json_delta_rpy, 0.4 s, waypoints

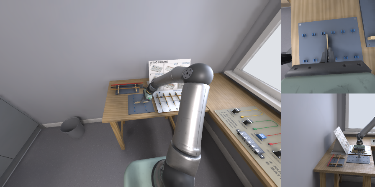R 564 61 875, 1 49 -87, 100 -1 0, 2. Base. Camera 14 140 1501, 72 -9 -69, -12 -99 0

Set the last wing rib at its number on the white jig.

{"arm": {"position": {"x": 1.1, "y": -4.2, "z": 52.9}, "rotation": {"roll": 0.0, "pitch": -0.1, "yaw": -4.5}, "grip": 0.00}}
